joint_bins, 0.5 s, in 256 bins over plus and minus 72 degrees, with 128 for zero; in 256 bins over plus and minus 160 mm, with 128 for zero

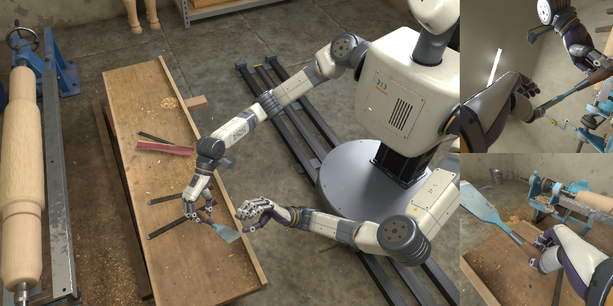R joints 34 29 -27 79 55 -51 17, 678 -186 135, 8 48 -87, 99 7 13, 22, tips 15 29 124, 20 66 125, 4 65 125, -12 63 122, -28 62 109. L joints 67 11 -121 82 -62 -87 94, 617 -50 225, 100 0 0, 0 57 -82, 33, tips 15 -23 124, 21 -71 126, 4 -71 126, -12 -72 122, -28 -74 109. Torso joints 261. Base. Camera 933 390 1159, -35 -55 -76, -82 57 -4

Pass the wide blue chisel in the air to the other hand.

128 128 128 128 128 128 128 17 128 128 128 128 128 128 128 128 128 128 128 128 128 128 128 124 125 135 110 121 137 137 88 128 128 128 128 128 128 128 128 128 128 128 128 128 128 128 128 128 128 128
